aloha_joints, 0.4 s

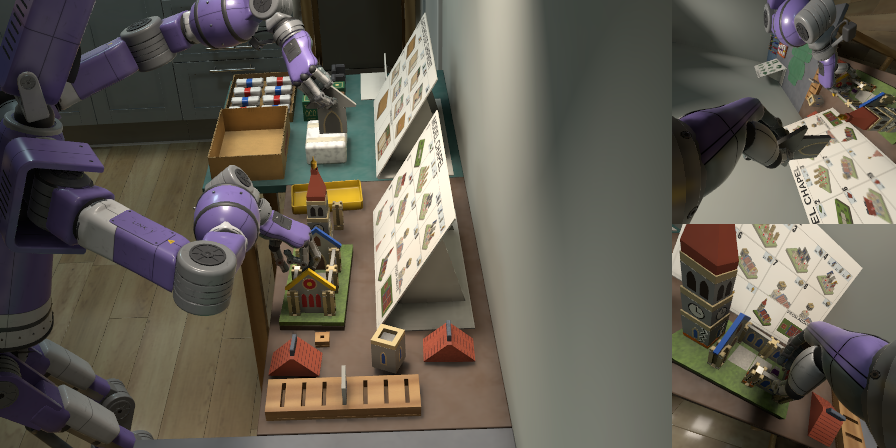R joints 89 65 -79 131 -142 93 -82, 448 -261 109, 0 0 -100, 83 -56 0, 26, tips 15 26 124, 24 67 125, 7 67 126, -10 40 66. L joints 126 3 -78 48 122 -65 -93, 612 -144 381, 54 -34 -77, 54 84 1, 1, tips 16 -38 124, 23 -54 125, 9 -54 125, -9 -34 65. Torso joints 454. Base. Camera -103 -1550 1166, 37 74 -57, 87 -49 -7
[2.196, 0.056, -1.365, 0.834, 2.130, -1.139, -1.622, 0.01, 0.016, -0.038, 0.124, 0.023, -0.054, 0.125, 0.009, -0.054, 0.125, -0.009, -0.034, 0.065, 1.556, 1.137, -1.379, 2.279, -2.470, 1.629, -1.430, 0.27, 0.015, 0.026, 0.124, 0.024, 0.067, 0.125, 0.007, 0.067, 0.126, -0.010, 0.040, 0.066, 0.454, 0.000, 0.000, 0.000]

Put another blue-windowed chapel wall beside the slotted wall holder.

[2.196, 0.056, -1.365, 0.835, 2.130, -1.139, -1.621, 0.00, 0.019, -0.065, 0.111, 0.021, -0.041, 0.119, 0.006, -0.041, 0.118, -0.009, -0.034, 0.065, 1.501, 1.124, -1.411, 2.248, -2.540, 1.583, -1.406, 0.09, 0.015, 0.035, 0.125, 0.024, 0.058, 0.125, 0.007, 0.056, 0.126, -0.010, 0.040, 0.066, 0.454, 0.000, 0.000, 0.000]
